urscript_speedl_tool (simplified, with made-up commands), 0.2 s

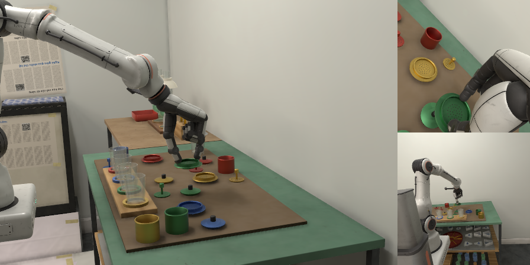R -44 356 1367, 5 100 -3, 88 -3 48, 24, tips 22 36 176, 21 97 179, 9 64 89, -15 60 80, -31 59 73. Base. Camera 1270, -1 21 98, 100 3 0

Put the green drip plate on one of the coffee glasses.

speedl(in_tool([0.124, -0.193, -0.064, -0.03, 0.03, -0.44]), a=5)
rq_move(240)
set_thumb([0.000, 0.000, 0.000])
set_index([0.000, 0.000, 0.000])
set_middle([0.000, 0.000, 0.000])
set_ring([0.000, 0.000, 0.000])
set_little([0.000, 0.000, 0.000])
set_base([0.000, 0.000, 0.00])
